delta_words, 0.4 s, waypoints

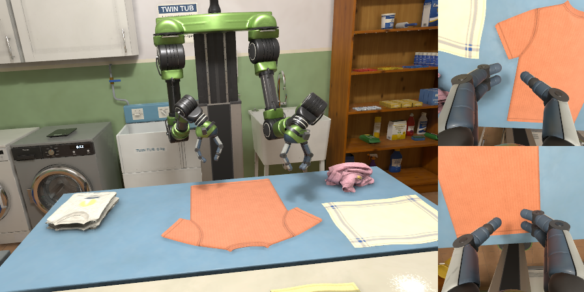R -64 442 1215, 7 96 -26, -100 6 -5, 32, tips 0 -25 146, 12 24 147, -12 24 147. L 261 443 1076, -3 96 -26, -98 -8 -16, 32, tips 0 25 146, 12 -24 146, -12 -24 146. Base. Camera 1458, -2 31 95, 100 6 0

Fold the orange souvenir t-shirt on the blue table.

R right 145 down 52 away 58 tipaway 10 ccw 2 tipleft 4t500500500i500500500m500500500 L right 13 down 51 near 65 tipaway 10 ccw 3 tipright 2 open 1t500500500i500500500m500500500 B500500500
